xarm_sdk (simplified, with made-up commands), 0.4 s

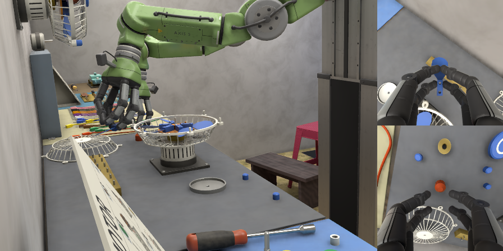R 511 -315 54, 18 11 -98, -51 86 0, 35, tips 18 -26 147, 18 25 147, -18 26 147, -18 -26 147. L 631 73 155, 37 28 -89, 61 -79 1, 0, tips 19 7 146, 18 -7 145, -18 -12 147, -18 12 147. Base. Camera 753 1069 355, -29 -93 -22, -95 31 -7
right.set_servo_cartesian([510.9, -314.9, 54.4, 179.9, 12.2, -149.3])
right.set_gripper_position(234)
right.move_thumb(18.4, -25.5, 146.9)
right.move_index(18.4, 25.2, 146.8)
right.move_middle(-18.4, 25.6, 146.7)
right.move_ring(-18.4, -25.6, 146.8)
left.set_servo_cartesian([631.2, 73.0, 155.0, 179.3, -27.7, 37.9])
left.set_gripper_position(0)
left.move_thumb(18.6, 6.7, 145.5)
left.move_index(18.4, -6.7, 145.4)
left.move_middle(-18.4, -11.8, 146.9)
left.move_ring(-18.4, 12.1, 146.9)
base.move(0.0, 0.0, 0.0)

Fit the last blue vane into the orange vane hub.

right.set_servo_cartesian([511.1, -314.9, 54.4, 179.9, 12.2, -149.3])
right.move_thumb(18.4, -25.6, 146.9)
right.move_index(18.4, 25.3, 146.8)
right.move_middle(-18.4, 25.7, 146.6)
right.move_ring(-18.4, -25.6, 146.7)
left.set_servo_cartesian([588.0, 66.6, 172.1, 179.7, -25.5, 70.6])
left.move_thumb(18.6, 5.7, 145.3)
left.move_index(18.4, -4.4, 144.3)
left.move_middle(-18.4, -4.9, 144.4)
left.move_ring(-18.4, 5.3, 144.4)
base.move(0.0, -0.1, 0.0)
